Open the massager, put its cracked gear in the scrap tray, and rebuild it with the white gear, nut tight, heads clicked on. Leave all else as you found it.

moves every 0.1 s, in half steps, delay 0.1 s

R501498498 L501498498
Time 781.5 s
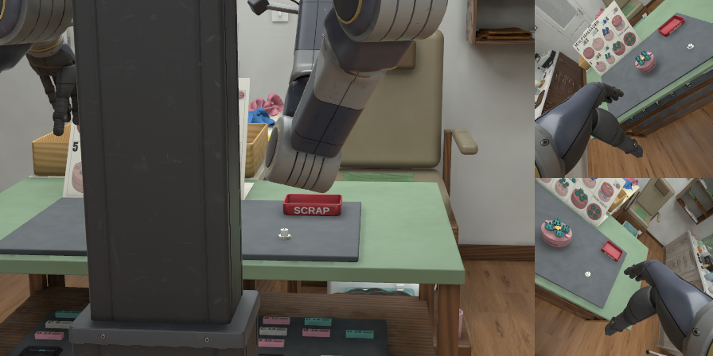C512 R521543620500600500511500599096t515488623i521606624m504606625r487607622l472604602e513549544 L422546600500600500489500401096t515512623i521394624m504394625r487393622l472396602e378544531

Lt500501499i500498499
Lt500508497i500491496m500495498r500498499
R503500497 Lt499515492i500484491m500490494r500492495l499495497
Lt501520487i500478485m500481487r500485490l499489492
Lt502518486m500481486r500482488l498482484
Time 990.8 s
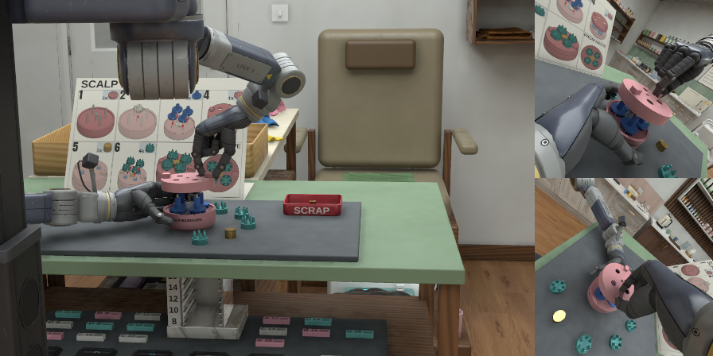C512 R471584676483599501402483510003t515534624i516560625m507545563r490543556l478542551e451510635 L457601677594526478473518405096t515521618i521385619m504385620r488384616l472389597e354588603

R499512496
R499506498
hold
hold
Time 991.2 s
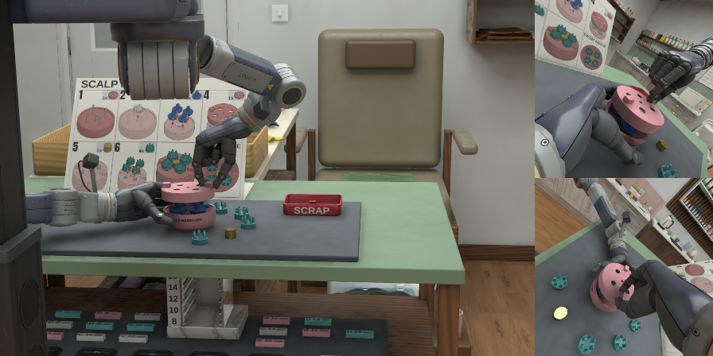C512 R471588676483598502402483509003t515534624i516560625m507545563r490543556l478542551e451512635 L457601677594526478473518405096t515521618i521385619m504385620r488384616l472389597e354588603

hold
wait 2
R501498496
hold
hold
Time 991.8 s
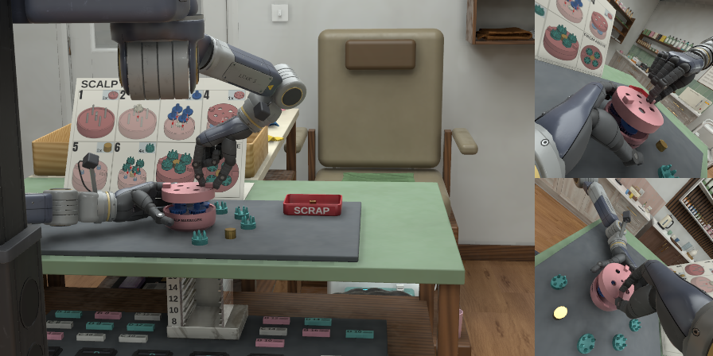C512 R471588676483598502402483509003t515534624i516560625m507545563r490543556l478542551e451513635 L457601677594526478473518405096t515521618i521385619m504385620r488384616l472389597e354588603

hold
R501500498500502500500
R501502498501504502500
R501504498
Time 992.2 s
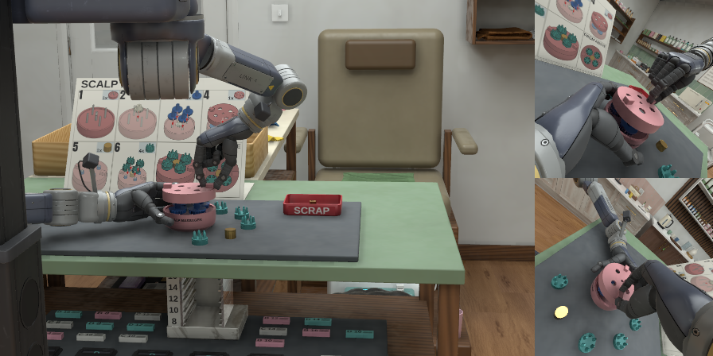C512 R471588676482598502402482510003t515534624i516560625m507545563r490543556l478542551e451513635 L457601677594526478473518405096t515521618i521385619m504385620r488384616l472389597e354588603

R499506498
R498508499
R499508498
R499508498
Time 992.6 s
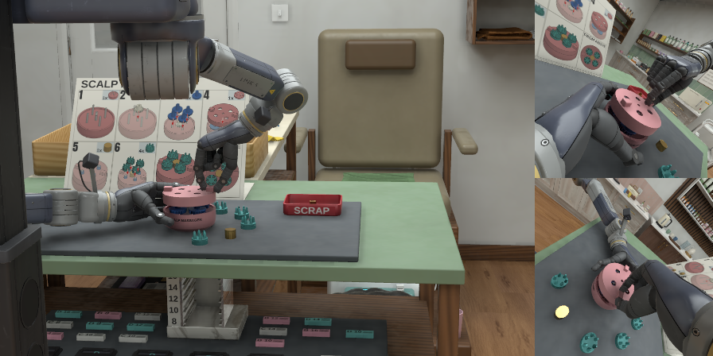C512 R471590676482598502402482511003t515534624i516560625m507545563r490543556l478542551e452514635 L457601677594526478473518405096t515521618i521385619m504385620r488384616l472389597e354588603

R499508496
R499510496
R499510498
R499508498
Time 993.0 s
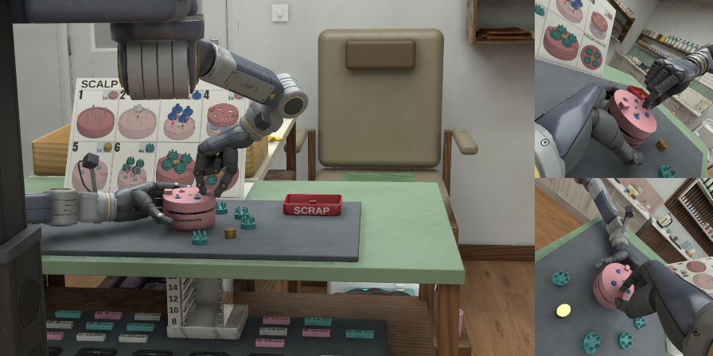C512 R471592676482598502402482511003t515534624i516561625m507545563r490543556l478542551e452515635 L457601677594526478473518405096t515521618i521385619m504385620r488384616l472389597e354588603

R499508498
R499504498502500499500
hold
hold
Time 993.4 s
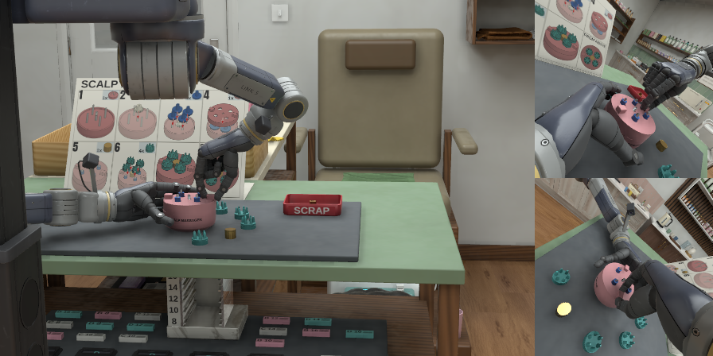C512 R471594676482598503402482511003t515535624i516561625m507545563r490543556l478542551e453516636 L457601677594526478473518405096t515521618i521385619m504385620r488384616l472389597e354588603

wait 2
Rt501506499i501493498
Rt500499500i500499500
Rt500498500i500502500
Rt500497500i500503500
Rt500497500i500504500
Rt500496500
Rm500500501r500500501l500500501
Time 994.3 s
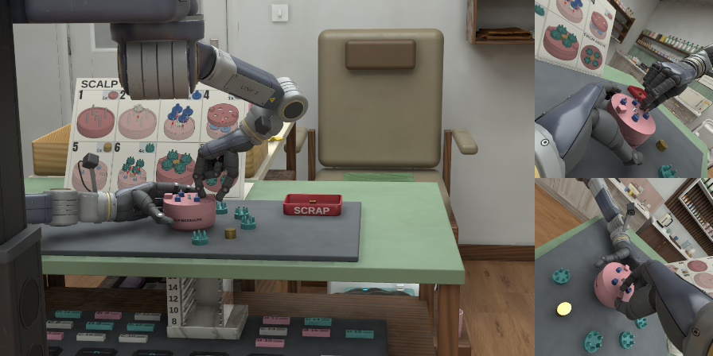C512 R472594676482598503402482511009t515531624i516564625m507545563r490543556l478542551e452516635 L457601677594526478473518405096t515521618i521385619m504385620r488384616l472389597e354588603

Rt500497500i499502500m500499505r500500503l500498504
Rt500497500m500499506r500499504l500499503
Ri499502500m500500506r500498507l501499504
R499488496m500500502r500499504e502490499
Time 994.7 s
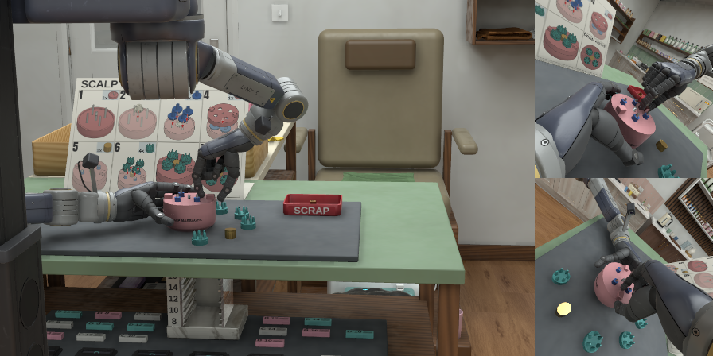C512 R472594676482598503402482511013t515527624i515567625m507544568r490542559l478541554e452516636 L457601677594526478473518405096t515521618i521385619m504385620r488384616l472389597e354588603

R499466496t500499501m500500502r499501504l501498504e502476499
R502446491499504498500t500498501i500501500m499500502r500500502 L501498496
R506434479498510492500m499501503r500500502l500499503 L507496494
R517454459497516490500t500499500m500500502 L510498493
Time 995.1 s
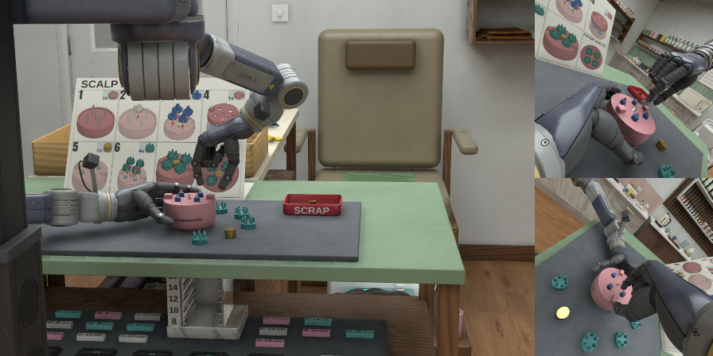C512 R472586675483599503402483513016t515525625i515569625m506544570r490541564l479539558e451511635 L458601677594526478473518405096t515521618i521385619m504385620r488384616l472389597e354588603

R529496435497516488500m500500502r500499501e479484494 L512498492
R535536427495516489500m500500502r500499501 L513500494
R531562436495516489500m500500502 L512500497
R522570454497516488500r500500501 L510500497t500496503i500506504m500505503r500505503l500509506
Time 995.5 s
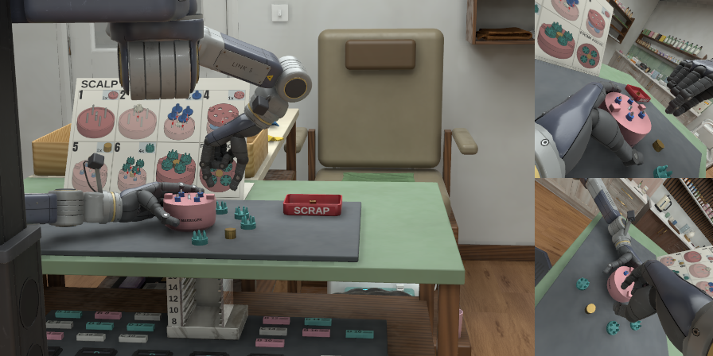C512 R479587662492600502404492526017t515525624i515569625m506544573r490540565l478539559e446507633 L460601676594526478473518405096t515521618i521385619m504385620r488384616l472389597e355588603

R511560474497518488500e492526500 L503500497
R502538487497514490500m500500501 Li500503501m500505503l500508505
R500516494 L498500494t501495503i499502500m500505503r500505503l500504502
R499502496 Li499502500m500505502r500504502l500504502
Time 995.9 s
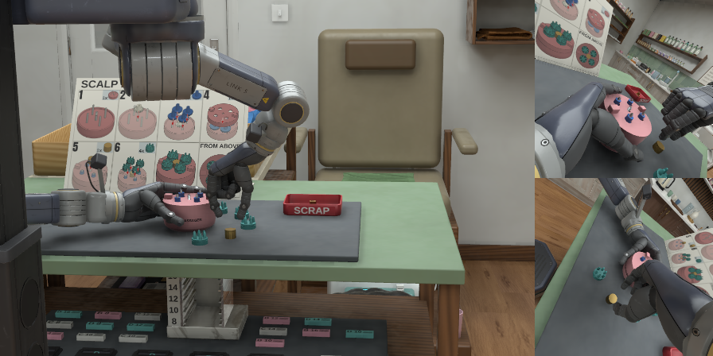C512 R481598657499600500407499536017t515525624i515569625m506544574r490540566l478539559e444513634 L461601676594525478473518405096t515517621i522386621m504390624r488389619l473399604e356588604

Lm500506501r500505502l499505502
L500502494t500500499i499502500m500506500r500505501l499505502
L500504494i499502500m500505500r500505500l499501500
L502506493m500506500r500505500
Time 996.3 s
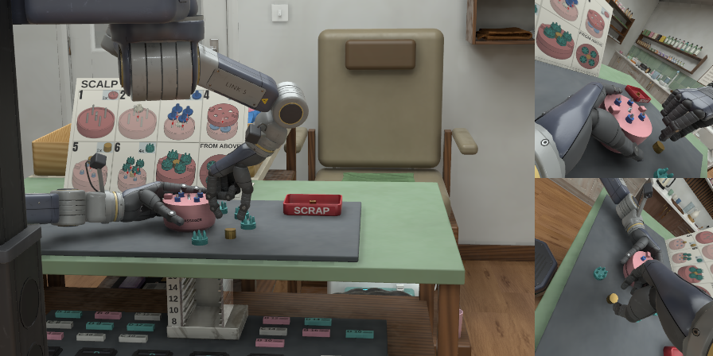C512 R481599657499600500407499536017t515525624i515569625m506544574r490540566l478539559e443514633 L461601676594526479473519405096t515517621i522388621m504397625r488395622l473407608e356588604

Li499500499m500506500r500505500
Lt500496501i499508503m500501500l499494497
Lt500487504i498512505m500503501
Lt500479505i498516505m500505501
R499508498 Lt500480504m500507501
